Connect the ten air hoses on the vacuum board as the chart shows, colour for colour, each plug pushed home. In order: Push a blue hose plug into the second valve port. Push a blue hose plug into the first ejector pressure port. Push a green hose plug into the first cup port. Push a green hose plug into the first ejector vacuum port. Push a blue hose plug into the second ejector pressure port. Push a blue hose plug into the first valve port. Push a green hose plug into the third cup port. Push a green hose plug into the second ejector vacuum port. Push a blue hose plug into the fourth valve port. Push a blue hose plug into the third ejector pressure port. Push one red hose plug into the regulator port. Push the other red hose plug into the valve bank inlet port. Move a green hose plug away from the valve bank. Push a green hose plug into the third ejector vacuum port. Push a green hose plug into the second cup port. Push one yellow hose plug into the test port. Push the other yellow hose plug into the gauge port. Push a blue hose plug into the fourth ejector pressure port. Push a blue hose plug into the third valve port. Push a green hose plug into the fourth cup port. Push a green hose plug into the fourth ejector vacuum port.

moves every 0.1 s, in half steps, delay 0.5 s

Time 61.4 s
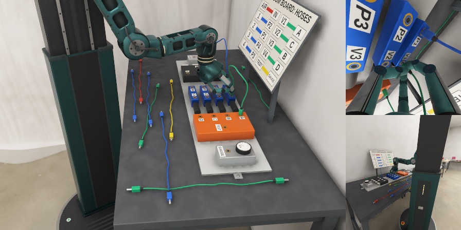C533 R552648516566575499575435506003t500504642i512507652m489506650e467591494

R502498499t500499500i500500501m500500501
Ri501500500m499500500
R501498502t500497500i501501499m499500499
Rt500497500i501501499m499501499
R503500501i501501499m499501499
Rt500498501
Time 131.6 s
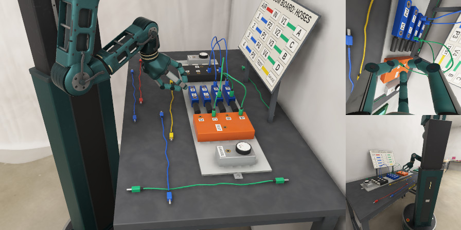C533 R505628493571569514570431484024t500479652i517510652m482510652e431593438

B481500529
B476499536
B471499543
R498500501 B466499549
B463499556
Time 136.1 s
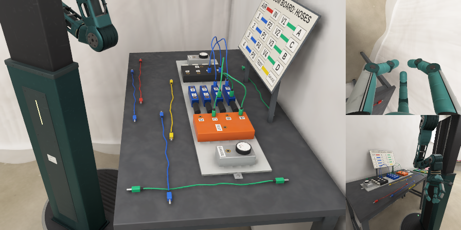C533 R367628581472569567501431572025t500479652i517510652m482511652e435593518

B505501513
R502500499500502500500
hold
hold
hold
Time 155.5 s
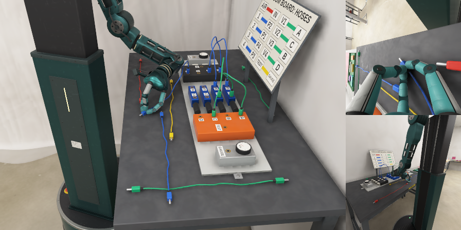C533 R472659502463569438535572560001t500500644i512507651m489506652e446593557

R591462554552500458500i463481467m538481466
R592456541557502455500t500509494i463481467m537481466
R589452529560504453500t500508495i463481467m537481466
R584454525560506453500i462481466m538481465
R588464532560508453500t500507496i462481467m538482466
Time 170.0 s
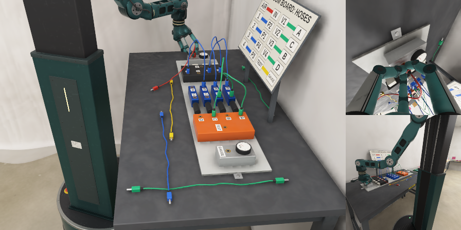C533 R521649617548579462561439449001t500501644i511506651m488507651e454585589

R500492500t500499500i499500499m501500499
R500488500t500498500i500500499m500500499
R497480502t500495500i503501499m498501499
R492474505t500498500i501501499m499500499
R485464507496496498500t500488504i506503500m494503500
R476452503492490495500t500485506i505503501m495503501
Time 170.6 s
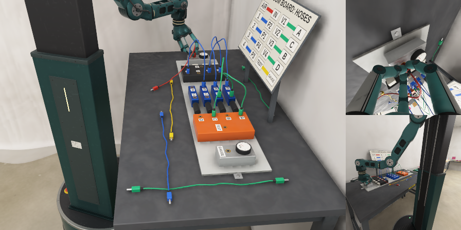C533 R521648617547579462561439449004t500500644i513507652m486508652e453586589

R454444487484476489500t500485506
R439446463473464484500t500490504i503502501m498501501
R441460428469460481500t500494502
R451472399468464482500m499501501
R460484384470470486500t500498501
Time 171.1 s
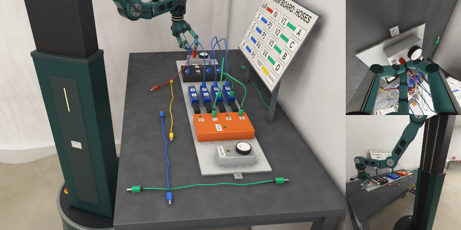C533 R520642618548579462561438450011t500495645i515509651m484509651e452586589

R465492380471472492500
R465500380470472498500
R462504382468474501500
R460504384465474505500
R460504388466476510500
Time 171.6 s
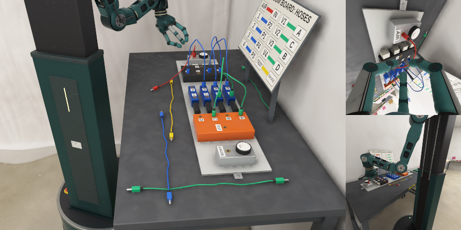C533 R507630605569563464561423483029t500478652i520512652m480511652e434595576

R465504399470480512500
R471502412472484513500
R479502433478488509500
R485502453484492508500
R491500475
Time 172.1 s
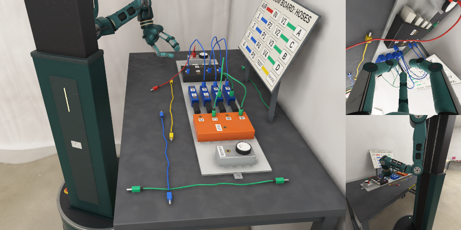C533 R498629573579553469560423520031t500477653i520512652m480512653e412597555

hold
hold
hold
hold
B499500501
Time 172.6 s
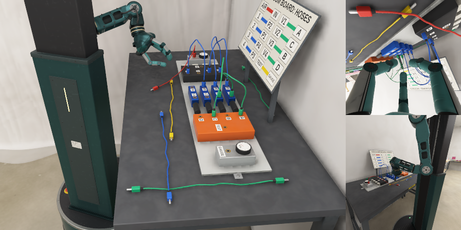C533 R491630552578554469562436545031t500477653i520512652m480512653e397594551

B493500511
B483500528
B473499546
R496498493500498500500 B467498556
B467498555
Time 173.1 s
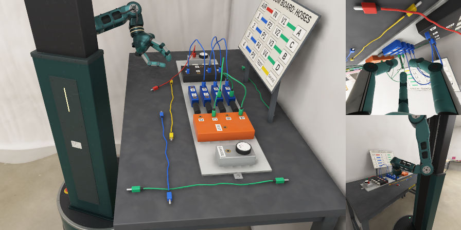C533 R490629551578554468563436545031t500477653i520512652m480512653e397594551

R499500498500500500500 B473499543
B484500525
R505502508 B499500510
B514500508
B529500515
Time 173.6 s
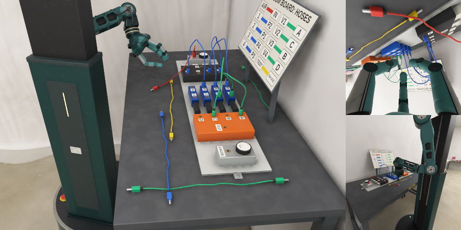C533 R486629551581554477557437553031t500477653i520512652m480512653e393594539

B542501525
B553501532
B559502536
B561502538
B559502536
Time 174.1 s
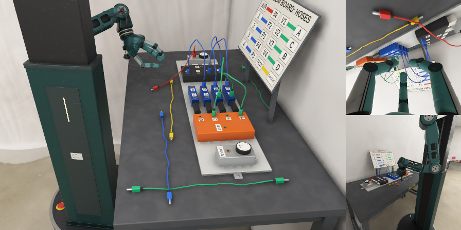C533 R483629552583554485552437558031t500477653i520512652m480512653e392594532

B553501531
B542501525
B528501518
B513500508
hold
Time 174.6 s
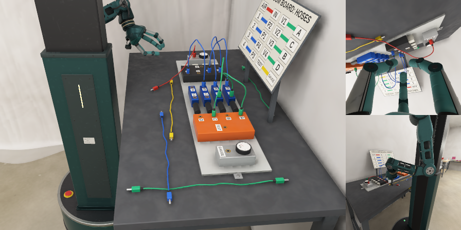C533 R481629588584554495544437563031t500477653i520512652m480512653e393594557

hold
R501500494
hold
hold
hold
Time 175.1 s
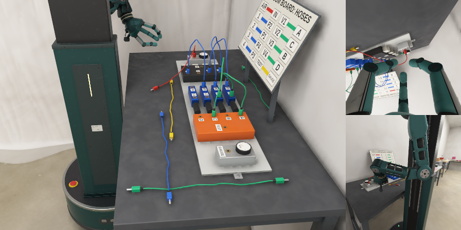C533 R477630614584554501539437567031t500477653i520512652m480512653e392594575

hold
hold
R508488486492500505500
R513482473484500512500
R517498449474500523500
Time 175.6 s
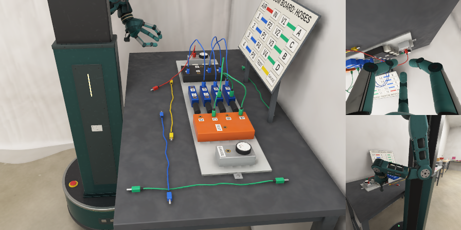C533 R478629613584554501539437567031t500477653i520512652m480512653e392594575

R518526427466500533500
R520542407459500544500
R519550396455498552500
R520546388454498558500
R521540387453498560500
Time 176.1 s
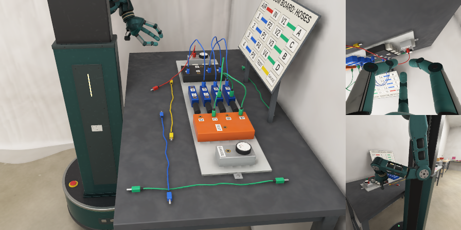C533 R479628610582557499542442570031t500477653i520512652m480512653e392595578

R521534390452498563500
R519530396455498564500
R514528413459500566500
R510528437463502566500
R506524465467502561500
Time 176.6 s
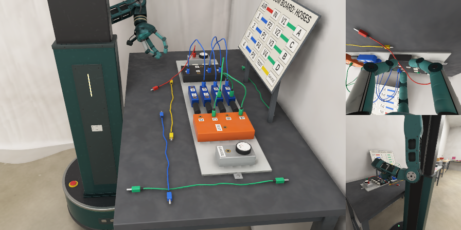C533 R483638585553581475554491584031t500477653i520512652m480512653e401597591

R501520483474502552500
R496516493483500537500
R493516493489500524500
R495514492493500511500
R496510493
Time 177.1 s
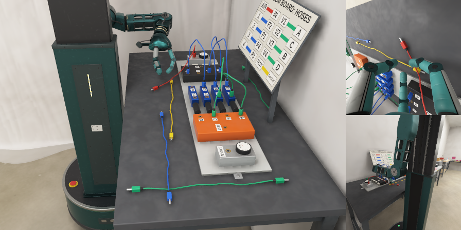C533 R486647559504583444540551577031t500477653i520512652m480512653e427596596

R497506495501500502500
hold
hold
hold
R491508494
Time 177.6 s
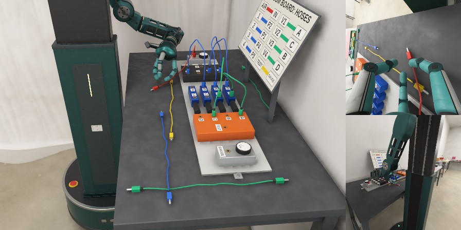C533 R485651556479570431521572566031t500477653i520512652m480512653e444590599

R483518487
R475524483
R474524481499500498500
R478520483
R484516489t500503500i499499501m503499500
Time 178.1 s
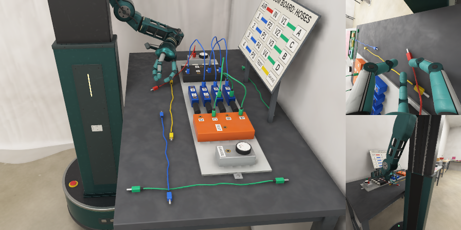C533 R484652555479570432520572567031t500477653i520512652m480512653e444590598

R492512495t500505500i497498501m504497500
R497508499t500505500
R500506500t500505500i496498500m505497500
R500506500t500505500i496498500m505497500
R502506499t500505500i496498500
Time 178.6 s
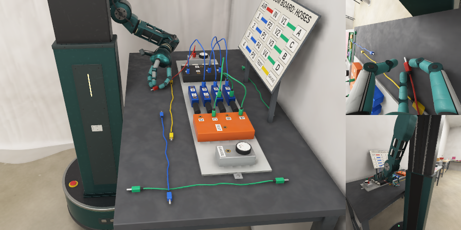C533 R478657551479569431521572566031t500477653i520512652m480512653e441591597

R502506499t500505500i502501501m499501500
R499506498t500503499i497499499m504498498
Rt500512493i485491491m517490490
Rt500522485i472484479m529483478
Rt500527480i464479468m537479466
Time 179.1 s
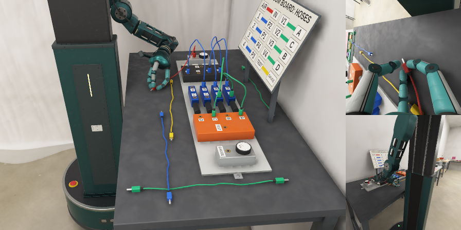C533 R478659550479569431521572566016t500485653i514508652m486508652e442591597

Rt500520485i464479466m537479465
Rt500518487
Rt500516489i463479466
R503502501m537480465
R507490503502500496500i463479465m537480465
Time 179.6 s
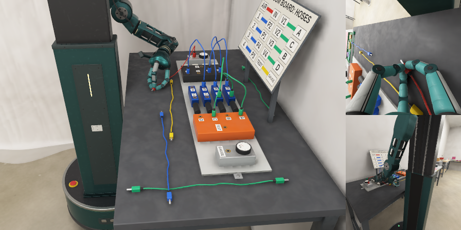C533 R478659550479569431521572566004t500496647i512507651m489506651e442591597

R511472510504502491500
R520458528510502475500t500513491i462480465m537480465
R528456548518500461500i462480465m537480465
R536460569528500447500i462480464m538481464
R547464582534500438500i462480464m538481464
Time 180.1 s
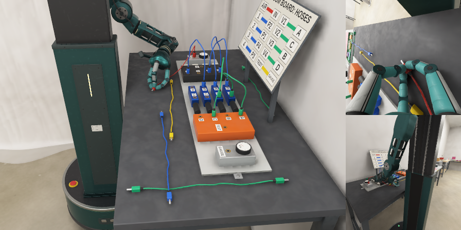C533 R478659550479569431521572566002t500499646i512507651m489506651e442591597

R553460580539504435500i462480464m538481464
R556456574544510435500t500512492i462480464m538481464
R561454563548518437500i461481464m538481464
R568456556548524441500i461481464m539482464
R578470548548534449500i461481463m539482463
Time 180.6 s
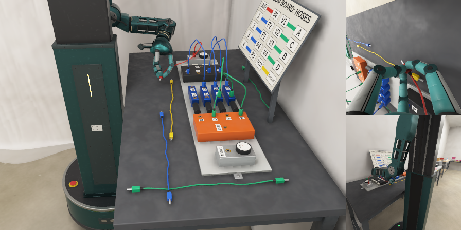C533 R486649563504583444542549576002t500499645i512507651m489506651e429595597

R580484542549542457500i461481463m539482463
R582492529551550468500t500511493i461481463m539482463
R580496514552554477500i461481463m539482463
R570502499550550485500i460481462m539482462
R557508490544544491500i460481462m539482463
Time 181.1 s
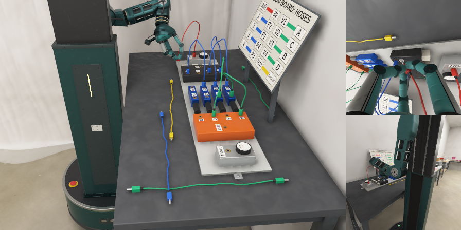C533 R503638582547584475565486575002t500499646i512507651m489506651e423597596

R539518490532530494500t500510494i460481462m540482462
R520526494519516497500i460481461m540482462
R507524500510508496500i460481461m540482462
R503514501t500509494i460481460m540482461
R498508501t500509495i459481460m540483461
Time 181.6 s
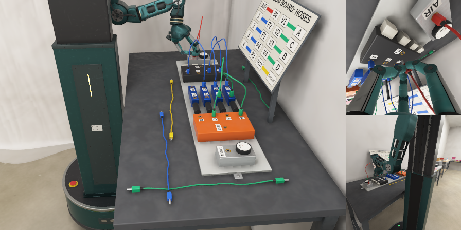C533 R524637587558580487580445524002t500499646i512507651m489506651e438593596

R500504500t500508495i459481460m540483461
Ri459481460m540483461
R500500500t500508496i460482461m541483461
Rt500507496i460482460m541483460
Ri459482460m541483460
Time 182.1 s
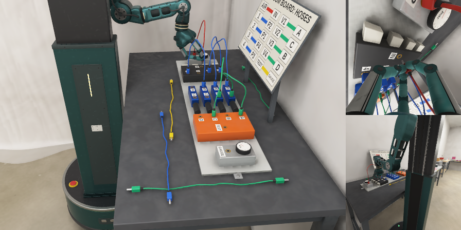C533 R528642586559580490581441506002t500499646i512507651m489506651e443591593

Rt500506496i460483462m540484462
R498508501502500499500t500506497i460483463m540484463
R496516500t500505497i460483462m540484462
R496518500501498497500i459482459m541483460
R498516501t500505498i459482460m541484461
R500516500500500500500i460483461m541484461
R500516500i460483461m541484461
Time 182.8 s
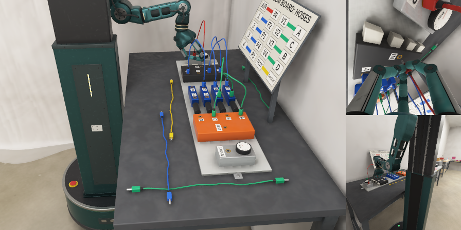C533 R528643586559580490581441507002t500499646i512507651m489506651e443591593

R501518502t500504498i460483462m540484462
R503522501i460484463m540485462
R503522501t500503499i461484463m540485463
R503524501i459483461m541484460
R503526501t500517487i465480469m535480468
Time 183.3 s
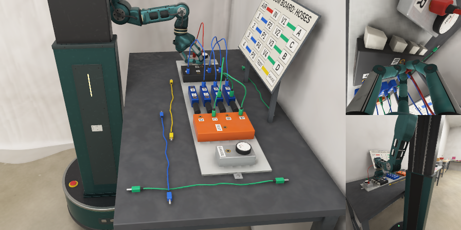C533 R528647586560579491580440507002t500499646i512507651m489506651e441591593

R503526501t500518486i465480468
hold
hold
R501508502t500512491i471483478m528484477
R498498501501500502500t500504497i489494494m511494494
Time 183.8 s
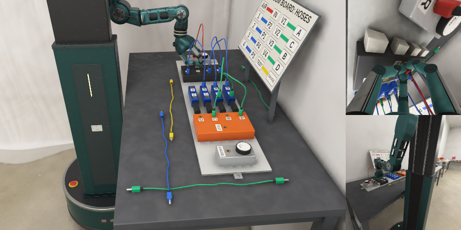C533 R528649586561579490579439507002t500498646i512507650m489506650e441591593

R500496500t500499500i501500500m500500501
R500494500m501500500
R498492501t500498500m500500499
R498488501t500498500i500500499m500500499
R496480500t500496501i502501499m498501499
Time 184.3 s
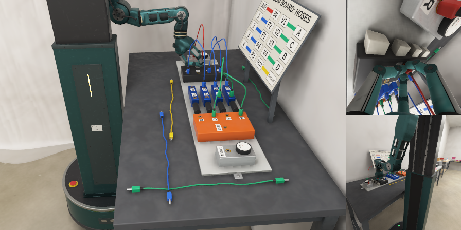C533 R528650586561579491579439506001t500500645i512507651m489506651e441591593

R491474501t500498501i501501499
R478466507496498498500t500487504i507504501m493504500
R464460513493498497500t500484505
R437464528487496491500t500484505i504503501m494503501
R415468537483494485500t500490503i502501501
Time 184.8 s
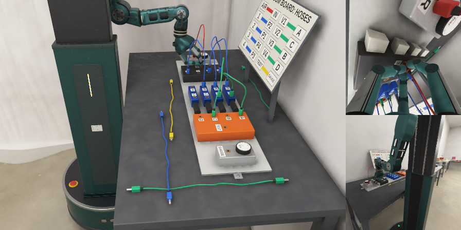C533 R527648586561579491579440506006t500498645i514508651m487508652e441592593

R397466520493496481500t500494502
R392460497506498480500m499501501
R396464485512498481500
R409474484509500485500
R429482485508500490500
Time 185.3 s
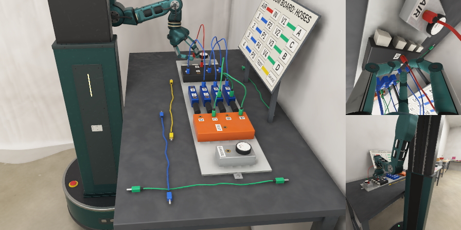C533 R520639589563577488577438511027t500482650i521512652m480511651e432595595

R451486490507500493500
R476492496
hold
R500500500
hold
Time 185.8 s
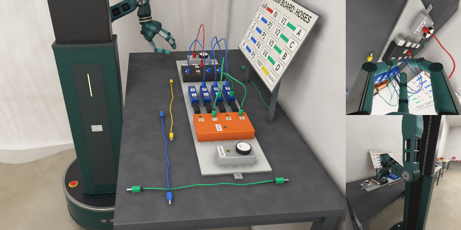C533 R493630589575566491566426511033t500476652i521512652m479512653e399597593

B500500499
B498500494
B494500484
B489500471
R501502494500502500500 B484501459
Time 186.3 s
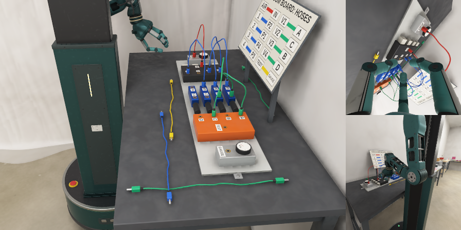C533 R487628588577563493564423509033t500476652i521512652m479512653e390596593

B480501449
B477501441
B474502433
B472502426
B470502422
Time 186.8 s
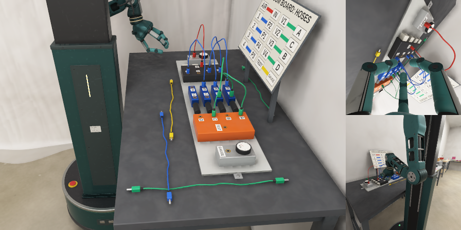C533 R487628583577563490564424506033t500476652i521512652m479512653e391596592

B469503419
B469503418
B469503421
B470502425
B472502430
